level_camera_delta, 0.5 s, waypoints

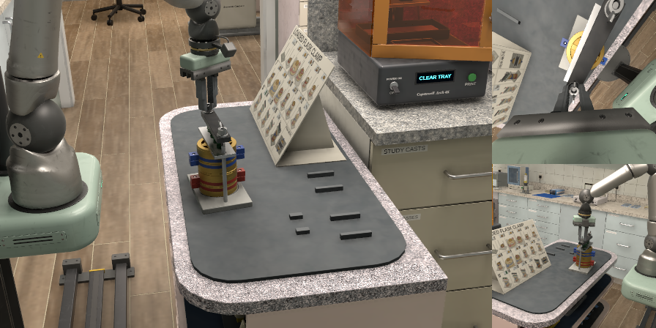R -101 539 1422, -1 100 0, -72 0 -70, 18. Base. Camera 741, -1 44 90, 100 3 0

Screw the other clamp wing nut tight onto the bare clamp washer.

R500500500500619500492 B500500500
